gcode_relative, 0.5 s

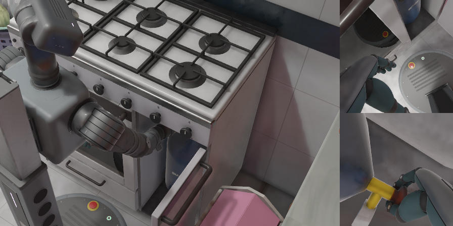R 593 -171 554, 67 -72 -17, 73 68 1, 20, tips 23 34 122, 23 62 124, 6 74 125, -10 43 56, -22 42 51. L 147 53 634, -55 -7 -83, -84 1 55, 96, tips 15 12 123, 21 -106 124, 4 -106 125, -13 -107 122, -28 -104 102. Camera -427 -754 1917, 53 39 -75, 62 -78 3

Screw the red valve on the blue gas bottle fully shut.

T1 G91 G1 X-0.6 Y0.4 Z0.6 A0.0 B0.0 C0.0 S26.1
T1 M100 (thumb) 4.7 -22.1 8.0
T1 M100 (index) 1.2 11.1 3.1
T1 M100 (middle) -0.1 20.5 5.9
T2 G91 G1 X-0.3 Y0.3 Z0.1
